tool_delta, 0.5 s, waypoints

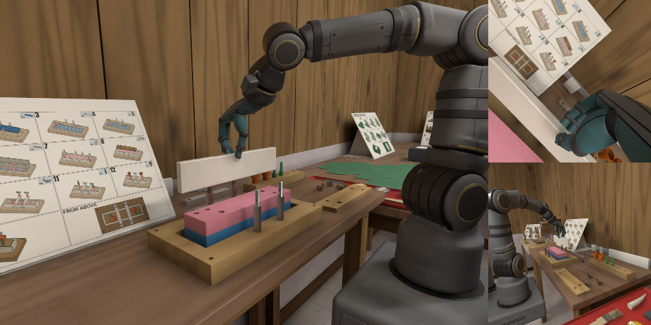R -20 84 559, 0 100 1, -74 0 67, 7, tips 13 30 104, 19 50 105, 5 50 105. Base. Camera 238, 0 18 98, 100 1 0

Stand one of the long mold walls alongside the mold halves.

R511500522500501500493t502516493i499491496m499493497 B500500500
